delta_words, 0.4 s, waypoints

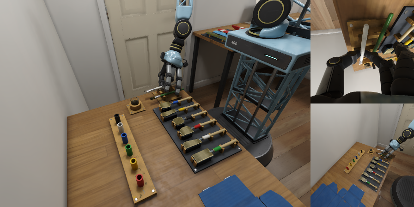R 22 443 685, -35 83 -44, 42 -28 -86, 4, tips 0 -15 175, 30 95 176, 0 12 178, -30 95 176. Camera 495, -3 64 77, 100 4 0

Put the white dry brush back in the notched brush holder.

R right 1 down 12 tipaway 0 open 3t500498499i500500500m500501500r500500500
